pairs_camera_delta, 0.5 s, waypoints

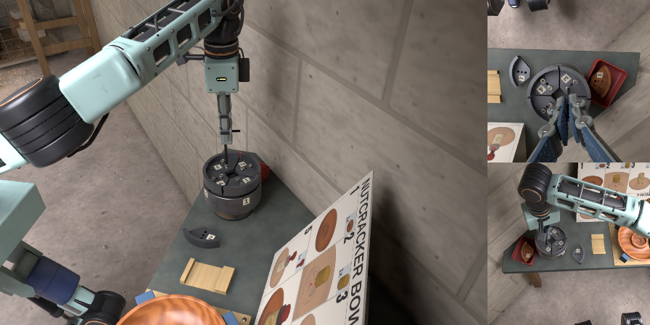R -37 -60 850, 2 78 63, -1 -63 78, 4. Base. Camera 674, -1 -78 -62

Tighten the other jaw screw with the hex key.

position x=-1 y=+3 z=+0 rotation rx=+1.1 ry=+52.7 rz=+42.3 grip=-4 | base forward=+0 left=+0 turn_left=+0.0
